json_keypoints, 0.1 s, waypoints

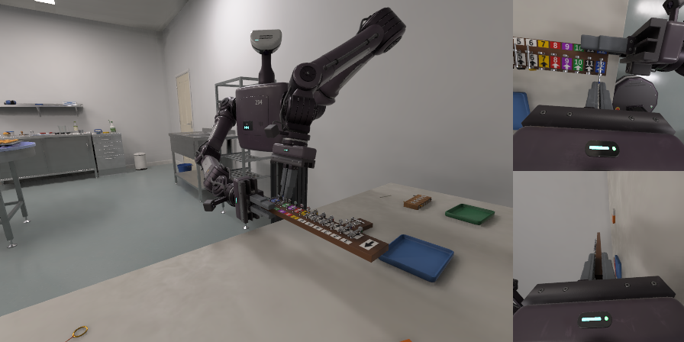R 469 381 83, 17 98 0, -5 1 -100, 12. L 390 371 103, 21 -3 -98, -17 -99 0, 2. Camera 849 722 295, -69 -69 -23, -70 71 -2
{"right": {"points": [447.8, 263.2, 82.9, 469.4, 381.2, 99.0, 467.9, 381.6, 67.5]}, "left": {"points": [364.4, 375.0, 220.5, 388.1, 360.1, 103.2, 391.8, 382.1, 103.3]}}

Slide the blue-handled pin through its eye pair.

{"right": {"points": [446.5, 263.6, 82.3, 467.7, 381.6, 93.8, 466.6, 382.0, 73.8]}, "left": {"points": [366.7, 374.4, 220.9, 390.9, 358.3, 103.9, 395.2, 382.3, 104.0]}}
